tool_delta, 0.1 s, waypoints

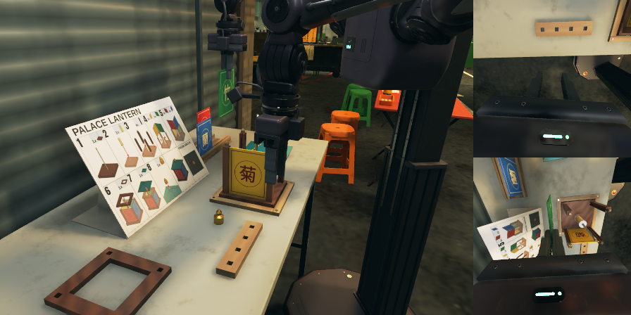R -27 145 1045, -1 100 1, 93 1 -36, 2. L 79 264 577, 0 100 0, 46 0 89, 34. Base. Camera 1295, 1 37 93, 100 -2 0

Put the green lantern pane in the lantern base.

R428558499499499500498 L500500500500501499500 B501499500
